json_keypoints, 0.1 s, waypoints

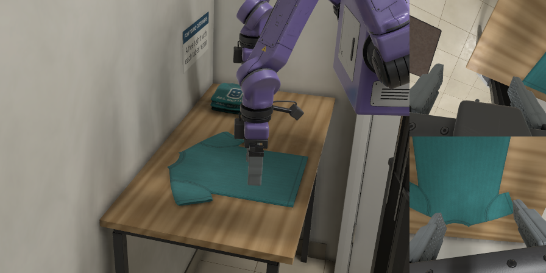R 382 -1 289, 4 0 -100, -4 100 0, 94. L 376 312 227, 0 0 -100, 0 -100 0, 94. Base. Camera 449 1396 842, 3 -89 -45, -100 -4 1
{"right": {"points": [376.6, -1.3, 408.8, 383.8, -58.2, 289.0, 379.5, 55.7, 288.8]}, "left": {"points": [376.2, 311.3, 346.8, 375.9, 254.8, 226.6, 375.9, 368.8, 227.0]}, "base": [0.0, 0.0, 0.000]}

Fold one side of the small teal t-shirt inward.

{"right": {"points": [375.2, 0.4, 409.1, 383.3, -57.4, 289.8, 378.7, 56.5, 288.7]}, "left": {"points": [374.7, 312.0, 347.4, 374.7, 255.0, 227.4, 374.6, 369.0, 227.3]}, "base": [31.7, -2.5, -0.160]}
